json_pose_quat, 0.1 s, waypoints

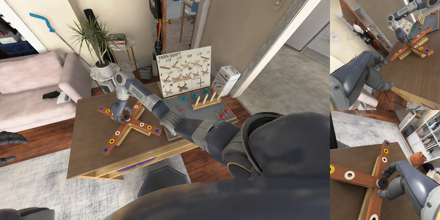R 488 89 107, 6 -9 -99, -55 83 -11, 47, tips 15 15 125, 24 78 126, 6 77 125, -10 40 66, -21 39 59. L 382 473 244, 26 -31 -91, -58 70 -41, 56, tips 15 -11 125, 21 -82 126, 4 -82 125, -13 -83 122, -27 -84 109. Base. Head -19 56. Camera 101 -20 670, 53 -18 -83, -32 -95 0
{"right": {"position": [0.488, 0.089, 0.107], "rotation": [0.015, -0.287, 0.956, -0.054], "gripper": 0.047, "thumb": [0.015, 0.015, 0.125], "index": [0.024, 0.078, 0.126], "middle": [0.006, 0.077, 0.125], "ring": [-0.010, 0.040, 0.066], "little": [-0.021, 0.039, 0.059]}, "left": {"position": [0.382, 0.473, 0.244], "rotation": [0.073, -0.332, 0.920, -0.197], "gripper": 0.056, "thumb": [0.015, -0.011, 0.125], "index": [0.021, -0.082, 0.126], "middle": [0.004, -0.082, 0.125], "ring": [-0.013, -0.083, 0.122], "little": [-0.027, -0.084, 0.109]}, "base": [0.000, 0.000, 0.000], "head": [-0.329, 0.976]}

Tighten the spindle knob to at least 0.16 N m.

{"right": {"position": [0.487, 0.090, 0.108], "rotation": [0.021, -0.414, 0.908, -0.051], "gripper": 0.045, "thumb": [0.015, 0.018, 0.125], "index": [0.024, 0.076, 0.126], "middle": [0.006, 0.075, 0.125]}, "left": {"position": [0.382, 0.472, 0.244], "rotation": [0.071, -0.332, 0.920, -0.194], "gripper": 0.057, "index": [0.021, -0.083, 0.126]}, "head": [-0.311, 0.963]}
